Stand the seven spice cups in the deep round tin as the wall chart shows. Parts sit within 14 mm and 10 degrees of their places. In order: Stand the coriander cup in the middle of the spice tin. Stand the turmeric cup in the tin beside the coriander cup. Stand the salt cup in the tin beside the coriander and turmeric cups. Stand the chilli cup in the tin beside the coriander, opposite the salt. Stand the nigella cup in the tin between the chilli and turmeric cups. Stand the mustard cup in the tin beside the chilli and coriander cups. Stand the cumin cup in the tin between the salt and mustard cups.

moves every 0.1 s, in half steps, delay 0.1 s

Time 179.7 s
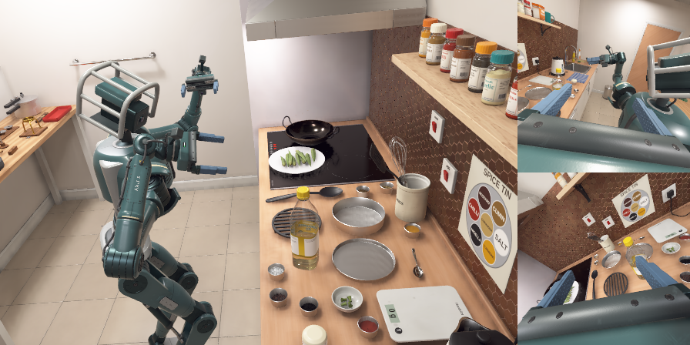C530 R462627502593529520510534407110e400664438 L430616610506507400400502494110e396678679

R500456500e500456500 L500456500e500456500
R500458500e498458501 L500458500e500458500
R500458500e500458500 L500458500e500458500
R500458500e500458500 L500458500e500458500
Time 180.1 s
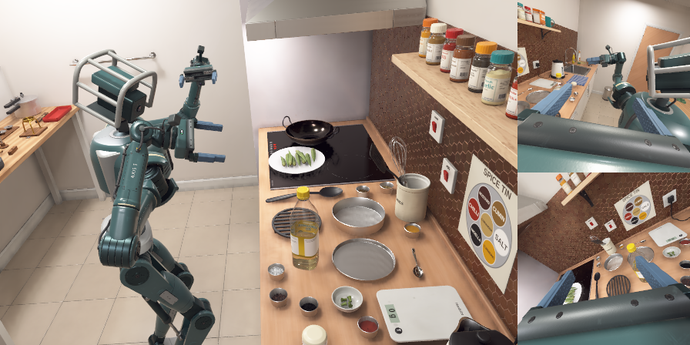C530 R462618502593529520510534407110e399654438 L430607610506507400400502494110e396669679

R500458500e500458500 L500458500e500458500
R500460500e498460501 L500462500e498460501
R500460500e496460500 L500462500e498460501
R500464500e494462500 L500464500e498462501
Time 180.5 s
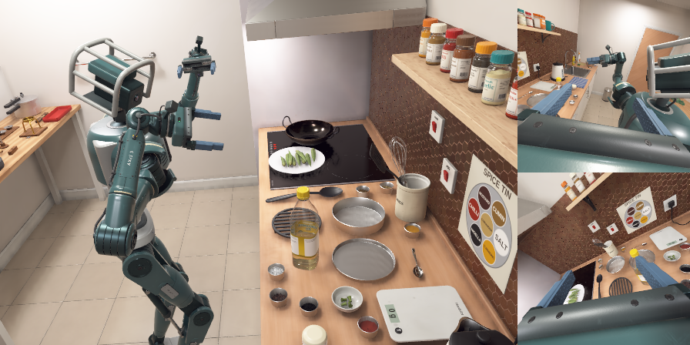C530 R462609502593529520510534407110e399646438 L430598610506507400400502494110e396660679

R498474501e489470500 L500472500e496470500
R500482500e494478502 L500482500
L500492500
R500498500
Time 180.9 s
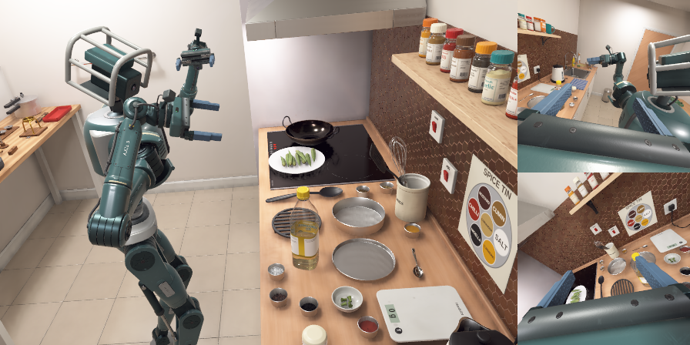C530 R462603502593529520510534407110e398639438 L430592609506507400400502494110e395654679

hold
hold
hold
B502500504
B509500514
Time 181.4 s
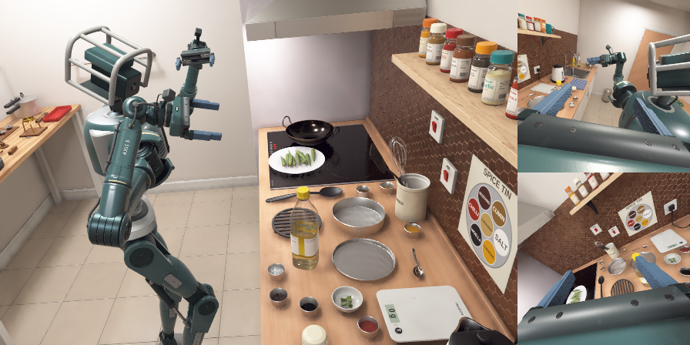C530 R462603502593529520510534407110e398639438 L430592609506507400400502494110e395654679

B518501529
B527502543
B535503556
B541504565
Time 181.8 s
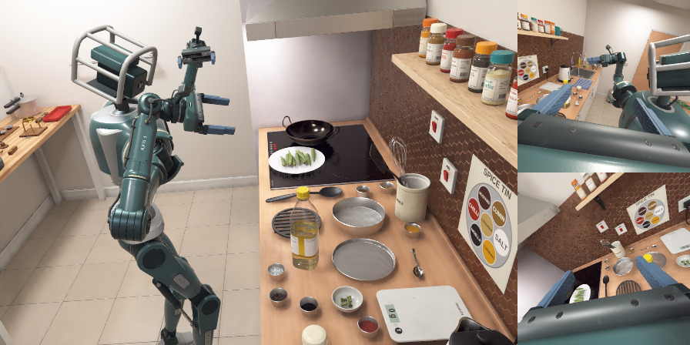C530 R472603513592529528517535408110e413639445 L432592617514507401401502486110e392654685

B544504571
B545504573
B544504572
B542504568
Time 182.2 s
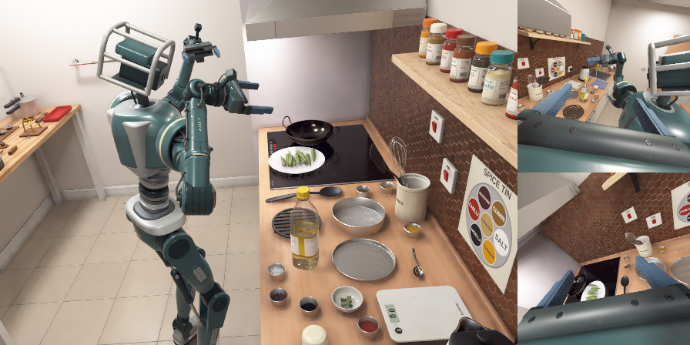C530 R495603547584529546535534413110e451639467 L435592641534507406406501466110e382654698

B536504559
B529503547
B521502534
B511500520
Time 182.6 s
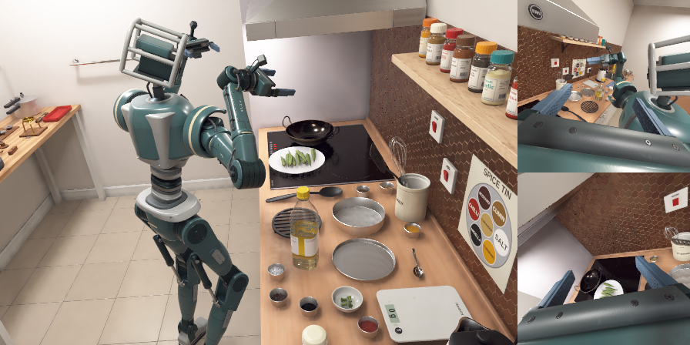C530 R509603580575529560550534421110e480639494 L433592662550507414413501450110e370654708

hold
hold
hold
hold
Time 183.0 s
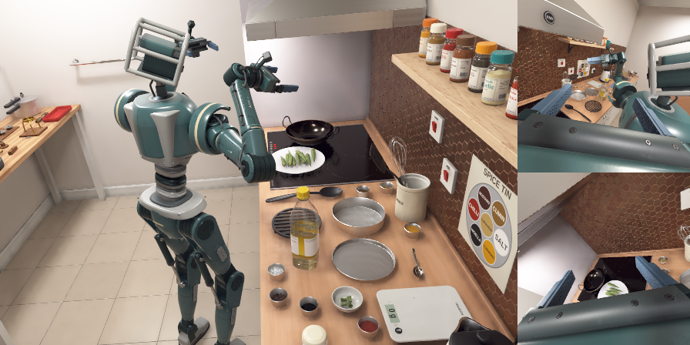C530 R511603585573529562553534422110e485639499 L432592664553507415415502447110e368654710

hold
hold
hold
R522506505502502500500
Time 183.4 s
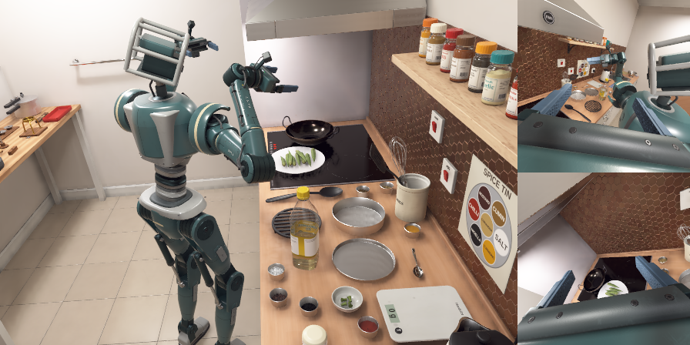C530 R511603585573529562553534422110e485639499 L432592665553507415415502447110e368654709

R549514513502502502495
R576526518503504506500
R594534523505508509489
R603544526505510509500
